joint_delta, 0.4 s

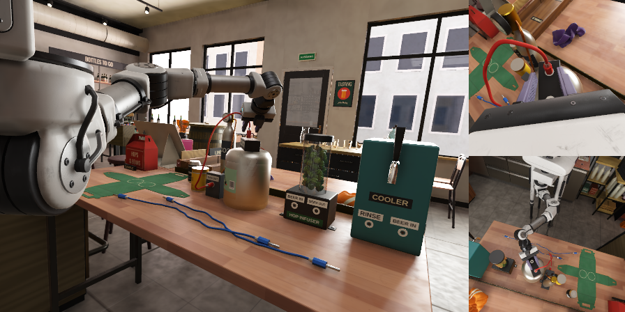R joints -48 110 93 67 120 82 102, 938 290 290, 43 65 -62, 84 -55 1, 41. Torso joints 586. Camera 202 -344 327, 71 69 -15, 70 -71 6

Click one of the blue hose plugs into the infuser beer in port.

R425511415595374595416500
